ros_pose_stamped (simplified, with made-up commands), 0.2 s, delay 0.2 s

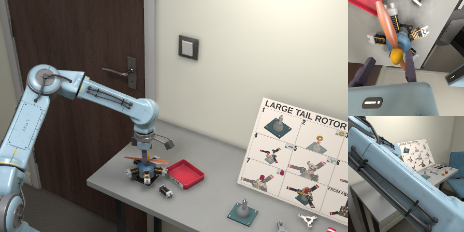R 572 -131 107, 0 0 -100, -93 -37 0, 72. Camera -462 -842 1092, 73 42 -54, 51 -86 2
pose: {position: {x: 0.5720, y: -0.1308, z: 0.1068}, orientation: {x: -0.827, y: 0.563, z: -0.001, w: 0.001}}
gripper: {position: 0.0720}

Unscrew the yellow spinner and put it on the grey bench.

pose: {position: {x: 0.5751, y: -0.1294, z: 0.1048}, orientation: {x: -0.827, y: 0.563, z: -0.002, w: 0.001}}
gripper: {position: 0.0320}
